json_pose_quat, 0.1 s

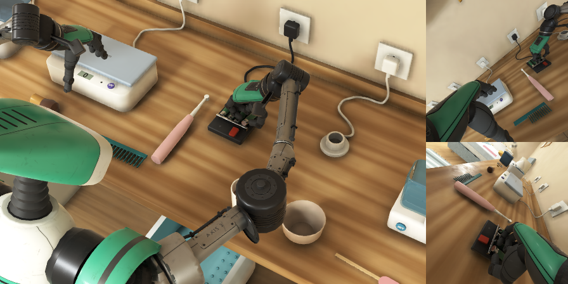R 687 -118 25, -1 0 -100, 5 100 0, 9, tips 18 30 107, 18 63 108, 6 44 71, -10 40 61, -22 40 54. L 468 149 257, 0 1 -100, -100 0 0, 96, tips 15 12 123, 21 -106 124, 4 -106 125, -13 -107 122, -28 -104 102. Camera -298 -691 1296, 54 37 -76, 53 -85 -4
{"right": {"position": [0.687, -0.118, 0.025], "rotation": [0.006, -0.025, -1.000, 0.000], "gripper": 0.009, "thumb": [0.018, 0.030, 0.107], "index": [0.018, 0.063, 0.108], "middle": [0.006, 0.044, 0.071], "ring": [-0.010, 0.040, 0.061], "little": [-0.022, 0.040, 0.054]}, "left": {"position": [0.468, 0.149, 0.257], "rotation": [0.001, -0.707, 0.707, 0.004], "gripper": 0.096, "thumb": [0.015, 0.012, 0.123], "index": [0.021, -0.106, 0.124], "middle": [0.004, -0.106, 0.125], "ring": [-0.013, -0.107, 0.122], "little": [-0.028, -0.104, 0.102]}}

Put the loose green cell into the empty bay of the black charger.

{"right": {"position": [0.683, -0.118, 0.029], "gripper": 0.010, "thumb": [0.018, 0.029, 0.107], "index": [0.018, 0.065, 0.108], "middle": [0.006, 0.044, 0.072], "ring": [-0.010, 0.040, 0.063], "little": [-0.022, 0.041, 0.056]}}
